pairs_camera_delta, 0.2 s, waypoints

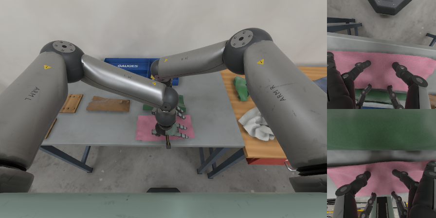R 5 42 757, 2 70 71, 100 -5 1, 50, tips 0 -34 145, 23 101 131, 0 33 147, -23 102 130. L 10 127 700, 1 45 89, -100 4 -2, 50, tips 0 34 145, 23 -102 129, 0 -33 147, -23 -101 131. Base. Head 0 54. Camera 669, 0 -58 -81

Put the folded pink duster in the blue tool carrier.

R: position x=+0 y=+3 z=+5 grip=+1 thumb thumb_x=+0 thumb_y=+0 thumb_z=+0 index index_x=+0 index_y=+3 index_z=-3 middle middle_x=+0 middle_y=+0 middle_z=+0 ring ring_x=+0 ring_y=+1 ring_z=+0 | L: position x=+0 y=+3 z=+4 rotation rx=-0.1 ry=-0.4 rz=+0.3 grip=+1 thumb thumb_x=+0 thumb_y=+0 thumb_z=+0 index index_x=+0 index_y=+0 index_z=+0 middle middle_x=+0 middle_y=+0 middle_z=+0 ring ring_x=+0 ring_y=-2 ring_z=-2 | base forward=+0 left=+0 turn_left=+0.0 | head pan=-0.1 tilt=+0.0
